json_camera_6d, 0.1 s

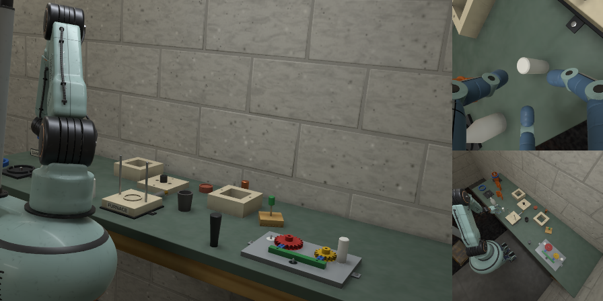R -511 74 1689, 19 56 80, -30 81 -50, 51, tips 0 -34 147, 29 17 146, -30 17 147. Base. Camera 606, 7 -97 -23
{"arm": {"position": [-0.511, 0.074, 1.689], "rotation": [0.934, 0.144, -0.326, -0.299, 0.813, -0.499], "gripper": 0.051, "thumb": [0.000, -0.034, 0.147], "index": [0.029, 0.017, 0.146], "middle": [-0.030, 0.017, 0.147]}, "base": [0.000, 0.000, 0.000]}

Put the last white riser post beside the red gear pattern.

{"arm": {"position": [-0.508, 0.081, 1.700], "rotation": [0.935, 0.144, -0.325, -0.299, 0.813, -0.500], "gripper": 0.052, "thumb": [0.000, -0.033, 0.147], "index": [0.029, 0.017, 0.146], "middle": [-0.030, 0.017, 0.147]}, "base": [0.000, 0.000, 0.000]}
